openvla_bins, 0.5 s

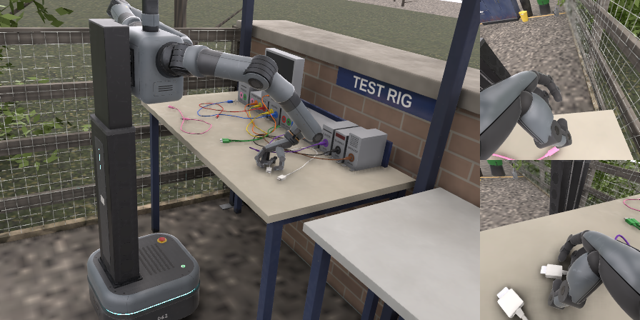R 110 38 1703, -19 98 -6, -93 -16 34, 20, tips 17 21 107, 26 71 109, 6 44 75, -13 40 66. L -406 -411 2253, -28 62 74, 72 -38 58, 18, tips 17 -22 108, 26 -70 109, 6 -44 75, -13 -40 67. Base. Camera 1568, 7 -91 -41

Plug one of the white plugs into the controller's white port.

128 130 129 128 128 128 52 128 128 128 128 128 128 128 128 128 128 128 128 128 128 128 128 128 128 48 128 128 128 128 128 128 128 128 128 128 128 128 128 128 128
